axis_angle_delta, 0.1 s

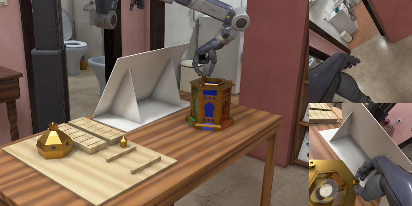R 515 -194 181, 0 1 -100, -93 38 1, 17, tips 15 30 124, 24 63 125, 6 63 125, -10 40 66, -22 39 60. L 244 550 354, 0 0 -100, -50 -86 0, 96, tips 15 12 123, 21 -106 124, 4 -106 125, -13 -107 122, -28 -104 102. Base. Camera 283 -1621 553, 3 94 -33, 100 -3 1

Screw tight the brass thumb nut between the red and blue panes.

right position: 0.0 -0.2 -0.2; rotation: -0.09 -0.07 0.99 5.7; gripper: 1.7; thumb: 0.0 0.0 0.0; middle: 0.0 0.0 0.0; ring: 0.0 0.0 0.0; little: 0.0 0.0 0.0
left position: 0.0 0.0 0.0
base: 0.0 0.0 0.0
